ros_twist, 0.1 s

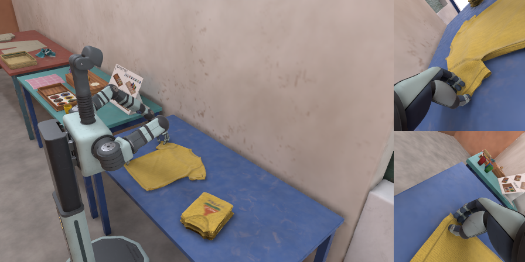R 271 183 14, -11 -4 -99, -4 100 -3, 16, tips 13 25 104, 17 54 105, 3 53 105, -11 54 102. L 554 264 14, -7 -11 -99, -56 82 -5, 20, tips 13 -23 104, 18 -56 105, 3 -55 105, -10 -56 102. Base. Camera -253 -1327 1151, 48 71 -51, 83 -55 2

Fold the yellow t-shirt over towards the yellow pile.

right_twist: {linear: {x: 0.000, y: 0.000, z: 0.000}, angular: {x: 0.00, y: 0.00, z: 0.00}}
right_gripper: {position: 0.016}
right_thumb: {thumb_x: 0.000, thumb_y: 0.000, thumb_z: 0.000}
right_index: {index_x: 0.000, index_y: 0.000, index_z: 0.000}
right_middle: {middle_x: 0.000, middle_y: 0.000, middle_z: 0.000}
right_ring: {ring_x: 0.000, ring_y: 0.000, ring_z: 0.000}
left_twist: {linear: {x: 0.000, y: 0.000, z: 0.000}, angular: {x: 0.00, y: 0.00, z: 0.00}}
left_gripper: {position: 0.020}
left_thumb: {thumb_x: 0.000, thumb_y: 0.000, thumb_z: 0.000}
left_index: {index_x: 0.000, index_y: 0.000, index_z: 0.000}
left_middle: {middle_x: 0.000, middle_y: 0.000, middle_z: 0.000}
left_ring: {ring_x: 0.000, ring_y: 0.000, ring_z: 0.000}
cmd_vel: {linear: {x: 0.000, y: 0.000}, angular: {z: 0.00}}
